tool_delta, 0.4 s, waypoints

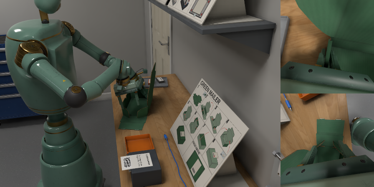R -85 632 1173, 18 98 -2, -98 17 -9, 71. L 5 709 1429, 56 83 -1, -18 11 -98, 15. Base. Camera 735, -2 44 90, 100 5 0

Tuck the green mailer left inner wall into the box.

R513497501490486533500 L493501511501502500498 B500501500
